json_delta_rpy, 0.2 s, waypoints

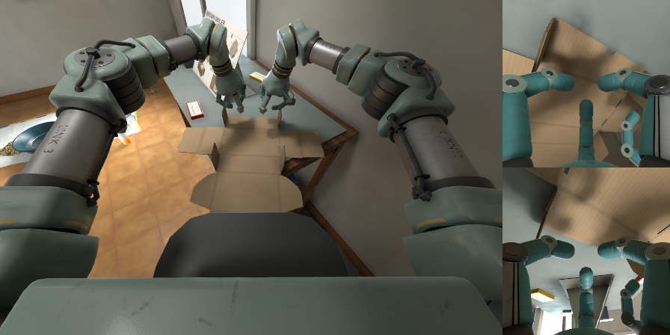R 672 -64 102, 18 20 -96, 2 98 20, 31, tips 0 -24 133, 20 12 133, -20 12 132. L 677 52 103, 16 -21 -96, 81 -54 25, 31, tips 0 24 132, 21 -12 133, -20 -12 133. Base. Head 0 54. Camera 101 0 494, 59 0 -81, 0 -100 0

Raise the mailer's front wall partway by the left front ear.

{"right": {"position": {"x": 0.8, "y": -2.2, "z": 0.3}, "rotation": {"roll": -0.7, "pitch": -0.2, "yaw": 1.5}, "thumb": {"thumb_x": 0.0, "thumb_y": 0.1, "thumb_z": 0.0}, "index": {"index_x": 0.1, "index_y": 0.1, "index_z": -0.1}, "middle": {"middle_x": 0.1, "middle_y": 0.6, "middle_z": -0.1}}, "left": {"position": {"x": -3.5, "y": -1.9, "z": 0.4}, "rotation": {"roll": -0.5, "pitch": -0.2, "yaw": -2.2}, "grip": 0.23, "thumb": {"thumb_x": 0.0, "thumb_y": 1.5, "thumb_z": 0.0}, "index": {"index_x": 1.6, "index_y": -1.0, "index_z": 0.0}, "middle": {"middle_x": -1.5, "middle_y": -1.1, "middle_z": 0.0}}, "head": {"pan": -0.2, "tilt": -0.1}}
